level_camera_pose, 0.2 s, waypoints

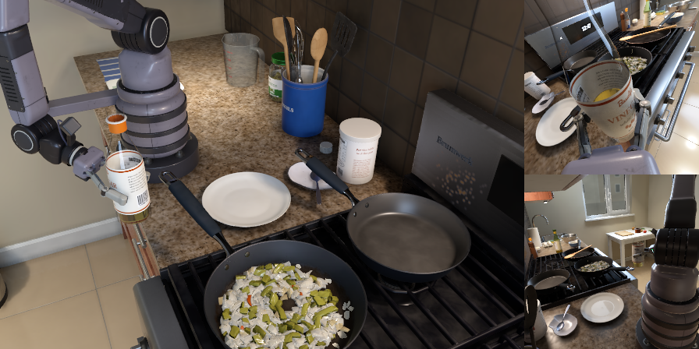R -227 522 701, 88 35 -34, -36 0 -93, 59. Camera 714, 0 58 82, 100 0 0
R443630425588535466464500407059

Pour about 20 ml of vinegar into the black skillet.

R444628425588534466464500407049
